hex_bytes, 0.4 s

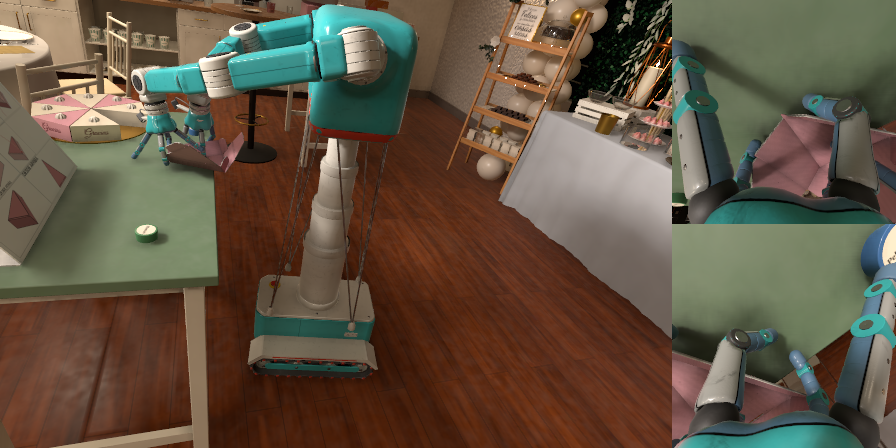R -368 528 1236, -11 97 23, 91 1 42, 22, tips 0 -18 123, 95 0 109, 0 18 123, -100 0 105. L -420 528 1114, 19 98 -5, -19 9 98, 68, tips 0 34 123, 95 0 110, 0 -47 123, -96 0 109. Base. Camera 1346, 8 52 85, 99 -15 0

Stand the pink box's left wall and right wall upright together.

800800800800800800D3E8008008008008008008008008007EF8007EE7F37FF7F78227EE7ED8898007A0800800800800800800800800800800800800800
